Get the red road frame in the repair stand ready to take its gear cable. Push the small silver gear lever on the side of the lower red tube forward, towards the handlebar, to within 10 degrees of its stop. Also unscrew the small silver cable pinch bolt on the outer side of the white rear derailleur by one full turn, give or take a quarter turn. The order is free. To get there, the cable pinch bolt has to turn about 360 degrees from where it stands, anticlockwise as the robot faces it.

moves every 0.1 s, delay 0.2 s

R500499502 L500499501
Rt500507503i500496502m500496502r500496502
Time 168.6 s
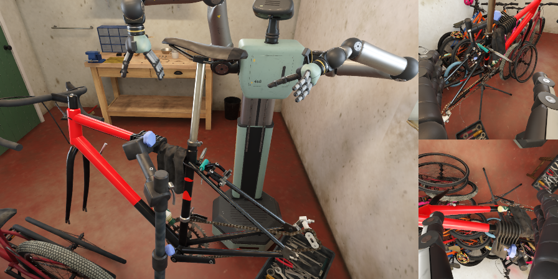C534 R436583487500600500600500496126t500425645i523574647m500574647r477574647e504515524 L569586461416535459462516591126t500576645i523426647m500426647r477426647e700581502

Rt500532510i500481507m500481507r500481507
R501500501t500566508i500458510m500458510r500458510
Rt500591493i500447507m500447507r500447507 L501499502
Rt500590475i500453502m500453502r500453502
Ri500471499m500471499r500471499
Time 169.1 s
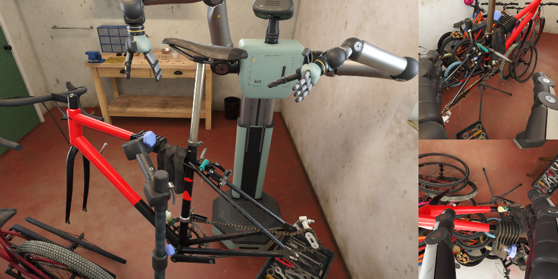C534 R436583487500600500600500496087t500451654i523556654m500556654r477556654e504515524 L569586461416535459462516591126t500576645i523426647m500426647r477426647e700581502

Rt500528484i500491499m500491499r500491499
Rt500512493i500497499m500489499r500497499
Rt500506495i500496491m500478490r500496491
Rt500492499i500494475m500477473r500494475
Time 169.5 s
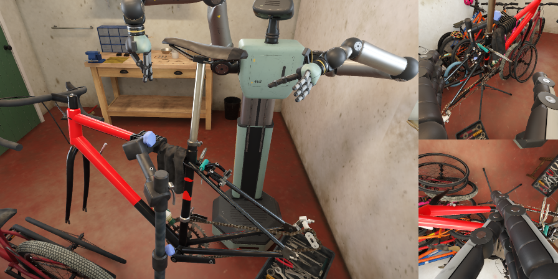C534 R436583487500600500600500496000t500519644i523512656m500531658r477512656e504515524 L569586461416535459462516591126t500576645i523426647m500426647r477426647e700581502

Rt500483500i500501458m500483456r500501458
Rt500481500i500507464m500484459r500507464
Rm500485469
Rt500491501i500504493m500498489r500504493
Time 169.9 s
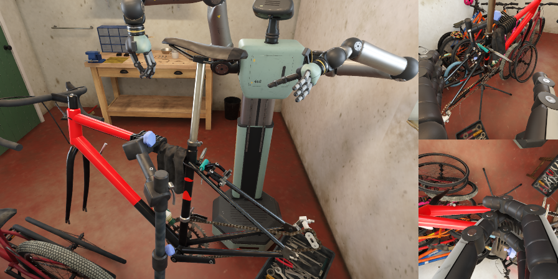C534 R436583487500600500600500496000t500517640i523502630m500528643r477502630e504515524 L569586461416535459462516591126t500576645i523426647m500426647r477426647e700581502

Ri500502497m500501496r500502497
Rt500498499m500500496
R499502501500498502500t500498501
R497508499499495504500t500500501m500499498e513504489
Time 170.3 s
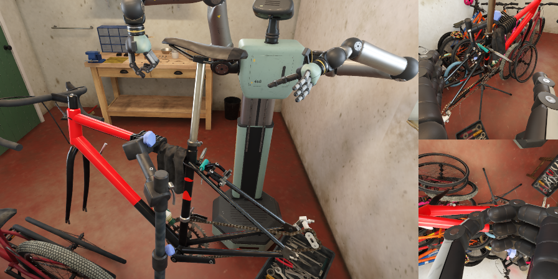C534 R436583487500600500600500496000t500500643i523510609m500513612r477510609e504515524 L569586461416535459462516591126t500576645i523426647m500426647r477426647e700581502

R495515496499491507500e520508481
R493520495499488510500 L501500501
R492522494499487512500t500501501m500499499
R491523494499486512500
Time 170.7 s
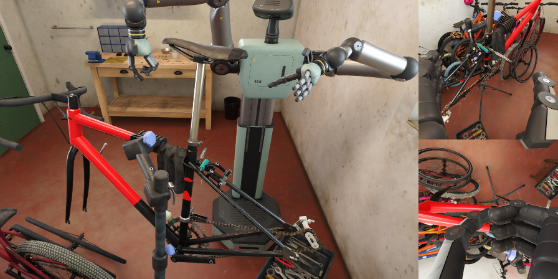C534 R434586486495600499600505504000t500499644i523511608m500512609r477511608e509516519 L569586461416535459462516591126t500576645i523426647m500426647r477426647e700581502

R491523495499486512500
R490523496499486512500
R490523496499486512500
R490524495499486512500
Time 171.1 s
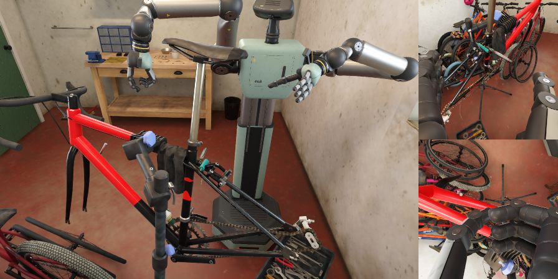C534 R430597483478598495595522524000t500500645i523511608m500511608r477511608e519526506 L569586460416535459462516591126t500576645i523426647m500426647r477426647e700581502

R491524495498487512500
R491524495498487512500
R491524495499486512500
R490524495499486511500
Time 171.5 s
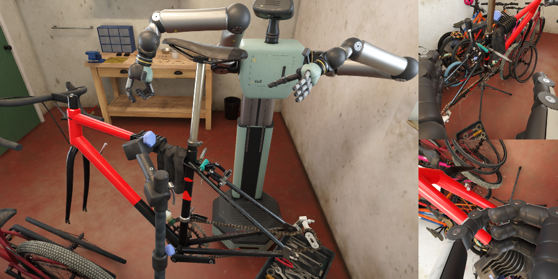C534 R425608480464592487583538542000t500500645i523511608m500511608r477511608e526535497 L569586461416535459462516591126t500576645i523426647m500426647r477426647e700581502

R490524495499486511500
R490525495499486511500
R490525495499486512500e498519489
R490525495498487512500
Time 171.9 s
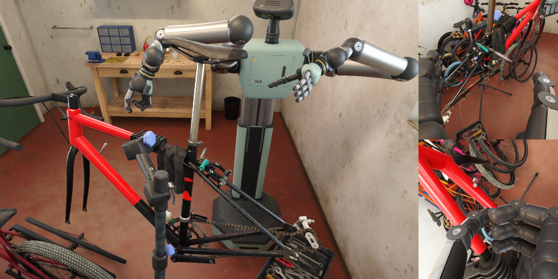C534 R421618477452585477564551557000t500500645i523511608m500511608r477511608e528544491 L569586461416535459462516591126t500576645i523426647m500426647r477426647e700581502

R490524495498487512500
R490524496499486512500
R490525496499486511500
R490525495499486511500
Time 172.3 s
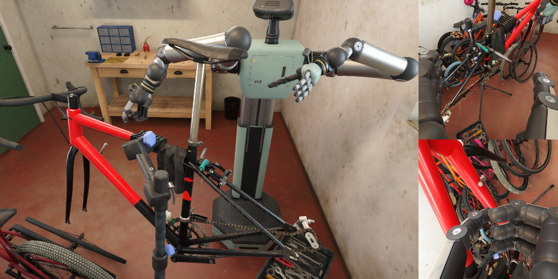C534 R416629474444575465542562566000t500500645i523511608m500511608r477511608e525552486 L569586461416535459462516591126t500576645i523426647m500426647r477426647e700581502

R491521496499488510500
R493515497499491508500
R496508499499494505500
R499503501
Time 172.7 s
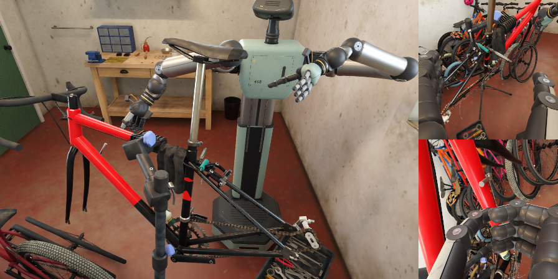C534 R412639471441566453517567572000t500500645i523511608m500511608r477511608e519562481 L569586461416535459462516591126t500576645i523426647m500426647r477426647e700581502

hold
hold
hold
hold
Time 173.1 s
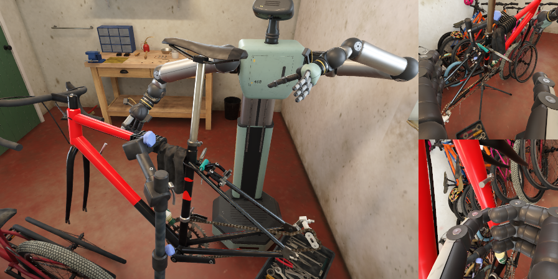C534 R411642470441563449511568572000t500500645i523511608m500511608r477511608e516565480 L569586461416535459462516591126t500576645i523426647m500426647r477426647e700581502

hold
R500498502
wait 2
R500500501
R496505497
R491510491
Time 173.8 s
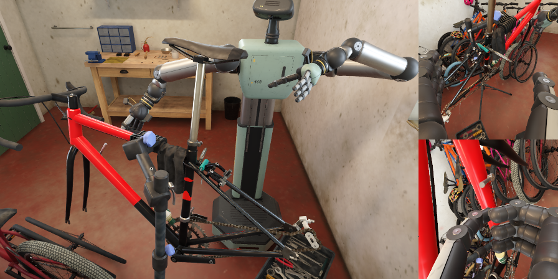C534 R411641471441563449511569572000t500500645i523511608m500511608r477511608e516565480 L569586461416535459462516591126t500576645i523426647m500426647r477426647e700581502

R484516487e490514496
R480520485e486516496
R482519486
R486515489
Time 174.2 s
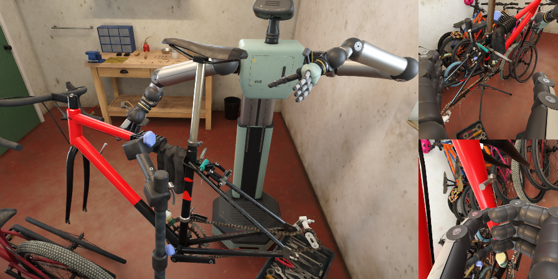C534 R407646467441563449511568572000t500500645i523511608m500511608r477511608e514568479 L569586461416535459462516591126t500576645i523426647m500426647r477426647e700581502

R489507494
R491501498
R493496502
R493493505
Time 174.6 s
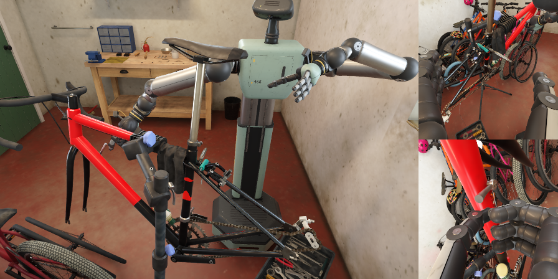C534 R400653461441563449511568572000t500500645i523511608m500511608r477511608e508574478 L569586461416535459462516591126t500576645i523426647m500426647r477426647e700581502

R491491506
R489491507
R487490508
R485491509
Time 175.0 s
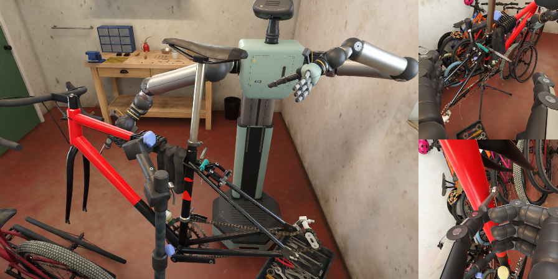C534 R397651462441563449511568572000t500501645i523511608m500511608r477511608e505573479 L569586461416535459462516591126t500576645i523426647m500426647r477426647e700581503

R483492510
R482494510t500497501
R483497510
R482499509t500496501
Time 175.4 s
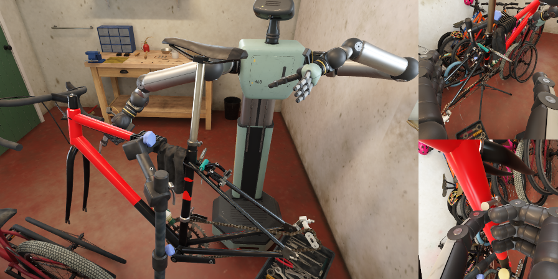C534 R393649464442563449511568572000t500502644i523511608m500511608r477511608e500573480 L569586461416535459462516591126t500576645i523426647m500426647r477426647e700581502

R482502507t500495502
R482504506
R482506505t500494503
R483507504e486504503
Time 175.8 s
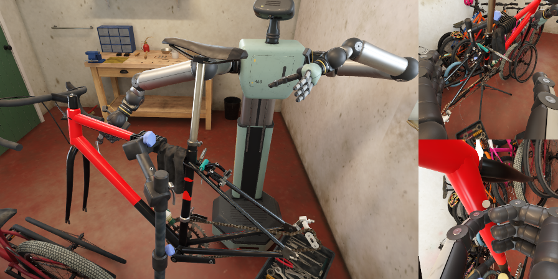C534 R387649466441563449511569572000t500503643i523511608m500511608r477511608e494574481 L569586461416535459462516591126t500576645i523426647m500426647r477426647e700581502

R486507503t500493504
R489506502
R491505501t500492505
R493503500t500491505
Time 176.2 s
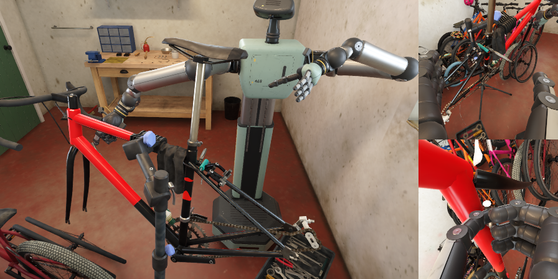C534 R382651468441563449511569572000t500503643i523511608m500511608r477511608e489575482 L569586461416535459462516591126t500576645i523426647m500426647r477426647e700581502

hold
Rt500490505
hold
Rt500489505
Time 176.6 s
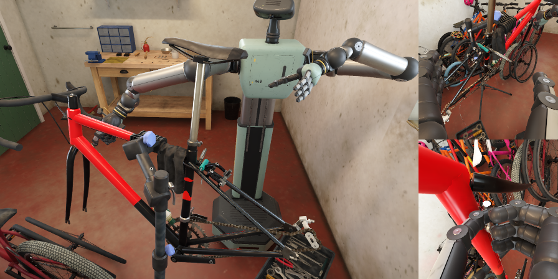C534 R381652468441563449511569572000t500502644i523511608m500511608r477511608e488576482 L569586461416535459462516591126t500576645i523426647m500426647r477426647e700581502

hold
R498499500t500488506
R502495501
R512488505
R524482511t500490504
R534475517t500500499
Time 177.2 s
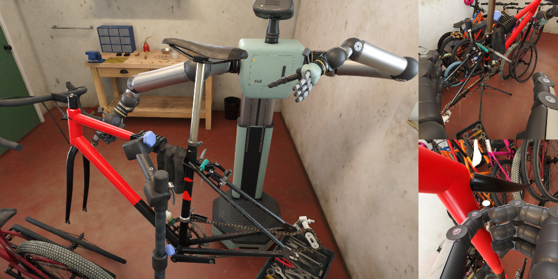C534 R382651469441563449511568572000t500498647i523511608m500511608r477511608e489575482 L569586461416535459462516591126t500576645i523426647m500426647r477426647e700581502

R539469521t500506497
R540467524t500508496e526472503
R537468525e524470506 L501499502
R530472522e519474507
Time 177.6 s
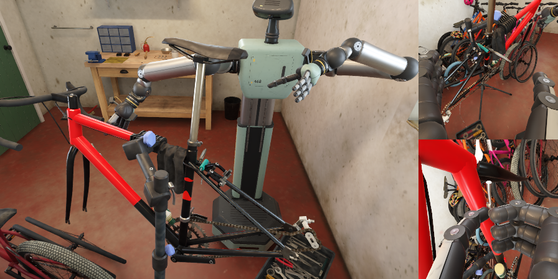C534 R396640476441562449511569572000t500495647i523511608m500511608r477511608e499568481 L569586461416535459462516591126t500576645i523426647m500426647r477426647e700581502

R522478518e514479507
R512487511
hold
R500499501
